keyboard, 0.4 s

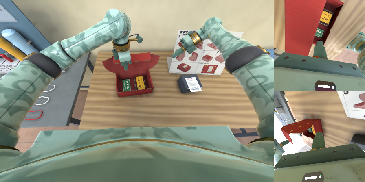R 243 421 485, -66 74 -11, 73 67 12, 0. L -59 380 345, 3 100 -2, 26 -3 -96, 0. Base. Camera 609, 0 88 47, 100 0 0

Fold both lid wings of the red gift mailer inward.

L> a59 f4 s7 k8 q24 l6
